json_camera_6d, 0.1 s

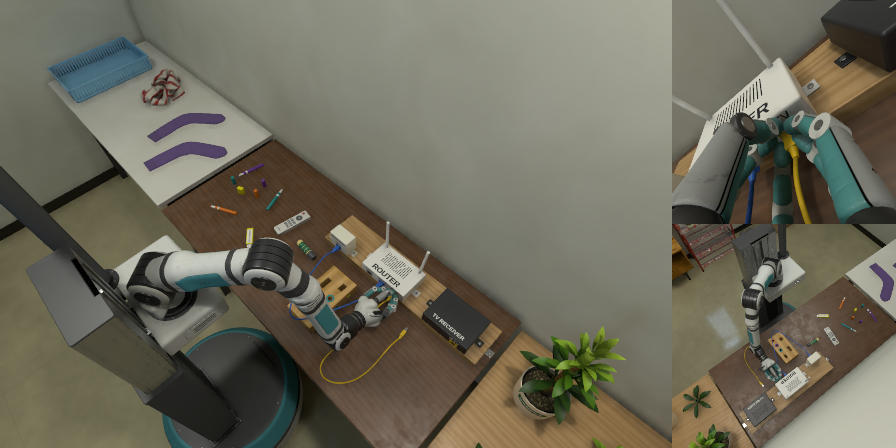R 180 241 1346, 72 -37 59, -19 71 68, 14, tips 0 -14 147, 14 -6 147, 13 8 146, -10 11 146, -14 -5 146. Base. Camera 2049, -5 -60 -80
{"arm": {"position": [0.180, 0.241, 1.346], "rotation": [0.668, 0.600, -0.440, -0.192, 0.710, 0.677], "gripper": 0.014, "thumb": [0.000, -0.014, 0.147], "index": [0.014, -0.006, 0.147], "middle": [0.013, 0.008, 0.146], "ring": [-0.010, 0.011, 0.146], "little": [-0.014, -0.005, 0.146]}, "base": [0.000, 0.000, 0.000]}

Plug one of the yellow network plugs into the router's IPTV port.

{"arm": {"position": [0.188, 0.235, 1.348], "rotation": [0.669, 0.599, -0.441, -0.170, 0.701, 0.693], "gripper": 0.024, "thumb": [0.000, -0.014, 0.146], "index": [0.013, -0.004, 0.146], "middle": [-0.024, 0.004, 0.126], "ring": [0.028, 0.000, 0.121], "little": [-0.014, -0.005, 0.146]}, "base": [0.000, 0.000, 0.000]}
